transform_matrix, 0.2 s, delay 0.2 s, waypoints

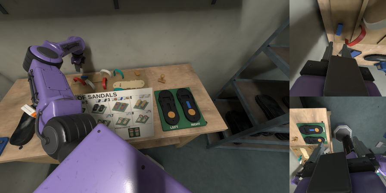R 420 -260 449, 0 0 -100, -62 -78 0, 94. L 359 806 105, -20 33 -92, -86 -51 0, 32. Base. Head 34 55. Camera 110 40 649, 47 32 -82, 56 -83 0
right matrix: 0.784 -0.621 -0.001 0.420 -0.621 -0.784 0.004 -0.260 -0.003 -0.002 -1.000 0.449; gripper: 0.094
left matrix: 0.473 -0.857 -0.202 0.359 -0.790 -0.515 0.333 0.806 -0.390 0.002 -0.921 0.105; gripper: 0.032
base: 0.000 0.000 0.000
head: 0.594 0.965

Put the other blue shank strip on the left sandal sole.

right matrix: 0.784 -0.621 -0.001 0.420 -0.621 -0.784 0.004 -0.260 -0.004 -0.003 -1.000 0.449
left matrix: 0.473 -0.857 -0.203 0.359 -0.790 -0.515 0.333 0.806 -0.390 0.002 -0.921 0.055
base: 0.000 0.000 -0.001
head: 0.593 0.963
